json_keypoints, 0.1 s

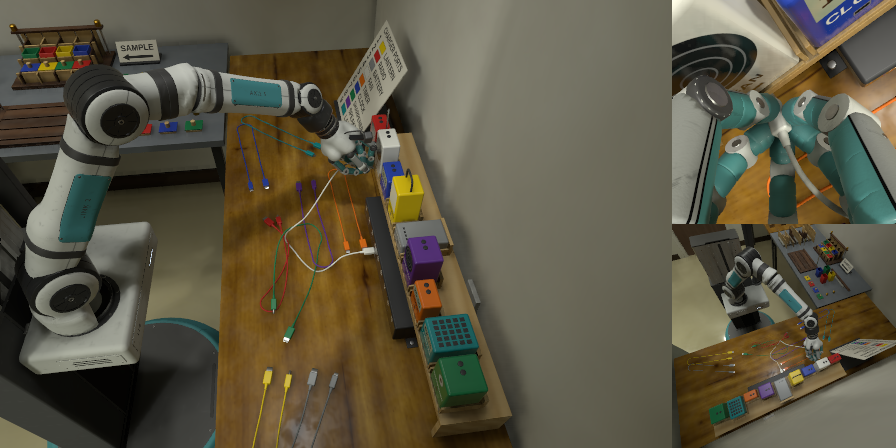R 693 311 108, 58 -3 -82, -82 3 -58, 9, tips 0 -19 144, 12 -4 147, 6 7 145, -6 6 145, -12 -3 146. Base. Camera 514 -504 906, 8 62 -78, 99 -12 1
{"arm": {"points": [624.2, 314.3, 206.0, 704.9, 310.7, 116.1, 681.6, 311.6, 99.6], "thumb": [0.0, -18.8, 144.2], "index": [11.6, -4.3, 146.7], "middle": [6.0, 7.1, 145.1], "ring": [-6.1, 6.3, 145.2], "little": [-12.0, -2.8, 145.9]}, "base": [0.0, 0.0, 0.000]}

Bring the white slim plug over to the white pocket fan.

{"arm": {"points": [625.3, 316.4, 203.6, 702.5, 312.8, 111.3, 686.1, 313.4, 99.7], "index": [1.4, -0.2, 140.6], "middle": [0.9, 1.9, 141.0], "ring": [-1.0, 1.3, 141.0], "little": [-2.7, -0.7, 140.8]}, "base": [0.1, 0.0, 0.000]}
